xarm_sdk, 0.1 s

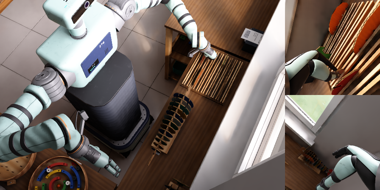R 430 -331 1279, 0 0 -100, 100 0 0, 81, tips 13 -10 103, 18 89 104, 3 90 105. L 425 460 800, -17 29 -94, -98 -15 14, 0, tips 13 -31 105, 13 -47 106, 5 -37 62. Base. Camera 649 -350 2091, -28 30 -91, 81 58 -7
right.set_servo_cartesian([430.0, -331.5, 1279.3, 179.9, 0.1, 90.0])
right.set_gripper_position(850)
right.move_thumb(12.6, -10.3, 103.3)
right.move_index(17.8, 89.0, 104.3)
right.move_middle(3.4, 89.6, 105.3)
left.set_servo_cartesian([425.1, 459.9, 799.9, 171.8, 18.0, -84.1])
left.set_gripper_position(0)
left.move_thumb(12.7, -31.2, 104.8)
left.move_index(13.4, -47.2, 106.0)
left.move_middle(5.5, -37.0, 62.0)
base.move(0.0, 0.0, 0.0)

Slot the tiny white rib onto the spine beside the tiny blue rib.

right.set_servo_cartesian([430.1, -331.3, 1279.3, 179.9, 0.2, 90.0])
left.set_servo_cartesian([424.5, 461.2, 794.7, 171.8, 18.0, -84.1])
left.move_thumb(12.7, -35.0, 104.8)
left.move_index(14.2, -42.9, 105.4)
left.move_middle(5.5, -37.0, 62.1)
base.move(0.2, -0.1, 0.0)
